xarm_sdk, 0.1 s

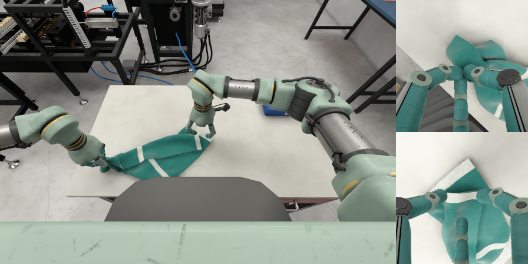R 473 -15 925, 0 0 -100, -97 25 0, 44, tips 0 -31 146, 26 15 146, -26 15 146. L 334 352 926, 0 0 -100, 100 -8 0, 1, tips 0 11 144, 6 -4 143, -5 -5 142. Base. Head 0 57. Camera 96 3 1505, 54 0 -84, 0 -100 0
right.set_servo_cartesian([472.5, -14.7, 925.2, -179.9, -0.2, -104.3])
right.set_gripper_position(264)
right.move_thumb(0.0, -30.6, 146.2)
right.move_index(26.1, 15.1, 146.3)
right.move_middle(-25.5, 14.6, 146.1)
left.set_servo_cartesian([333.7, 351.7, 925.8, 179.9, 0.1, 85.4])
left.set_gripper_position(3)
left.move_thumb(0.0, 10.9, 144.0)
left.move_index(6.0, -4.1, 142.9)
left.move_middle(-4.5, -4.8, 142.5)
base.move(0.0, 0.0, 0.0)
head.move(0.0, 57.3)

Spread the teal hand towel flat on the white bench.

right.set_servo_cartesian([471.2, -19.6, 917.3, -179.9, -0.2, -116.7])
right.set_gripper_position(249)
right.move_thumb(0.0, -30.0, 146.2)
right.move_index(25.4, 14.9, 146.7)
right.move_middle(-25.3, 14.5, 146.5)
left.set_servo_cartesian([333.6, 351.5, 925.9, 180.0, 0.0, 85.4])
left.set_gripper_position(95)
left.move_thumb(0.0, -9.1, 131.4)
left.move_index(-16.4, 9.7, 123.5)
left.move_middle(17.0, 10.0, 123.3)
base.move(0.0, 0.2, 0.0)
